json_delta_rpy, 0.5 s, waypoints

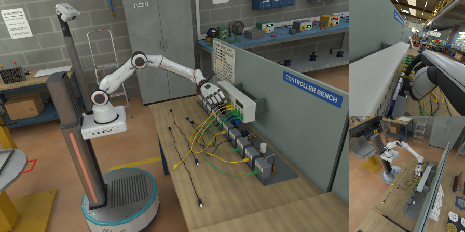R 848 -233 193, 42 -36 -83, -9 -93 36, 0, tips 25 53 154, 29 82 156, 9 64 89, -14 60 79, -31 59 72. Base. Camera 284 -1569 912, 14 87 -47, 97 -22 -11

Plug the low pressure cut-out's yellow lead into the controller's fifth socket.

{"arm": {"position": {"x": 3.5, "y": 0.4, "z": -0.1}, "rotation": {"roll": 0.0, "pitch": 0.1, "yaw": -1.3}, "thumb": {"thumb_x": 2.8, "thumb_y": 19.3, "thumb_z": -10.5}, "index": {"index_x": 0.9, "index_y": -19.3, "index_z": -11.0}, "middle": {"middle_x": 0.0, "middle_y": 0.0, "middle_z": -0.1}, "ring": {"ring_x": -0.3, "ring_y": -0.2, "ring_z": 0.0}, "little": {"little_x": 0.7, "little_y": -0.1, "little_z": -0.1}}, "base": {"forward": 0.1, "left": 0.0, "turn_left": 0.0}}
